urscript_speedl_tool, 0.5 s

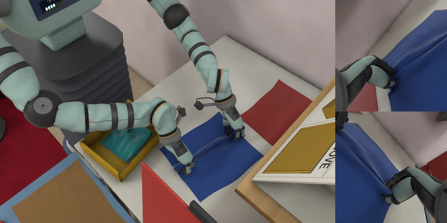R 42 767 343, 1 100 -2, 58 -2 -81, 21, tips 12 17 104, 18 51 106, 3 51 106. L 200 768 452, 1 100 -3, -68 3 74, 8, tips 13 -31 104, 17 -52 105, 3 -51 105. Base. Camera 780, -1 81 58, 100 1 0

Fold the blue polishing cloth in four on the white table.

speedl(in_tool([0.000, 0.000, 0.000, 0.00, 0.00, 0.00]), a=5) # right
rq_move(253) # right
set_thumb([0.001, 0.013, 0.000]) # right
set_index([0.000, -0.020, -0.003]) # right
set_middle([0.000, -0.018, 0.000]) # right
speedl(in_tool([0.000, 0.000, 0.000, 0.00, 0.00, 0.00]), a=5) # left
rq_move(224) # left
set_thumb([0.000, 0.000, 0.000]) # left
set_index([0.000, 0.000, 0.000]) # left
set_middle([0.000, 0.000, 0.000]) # left
set_base([0.000, 0.000, 0.000])
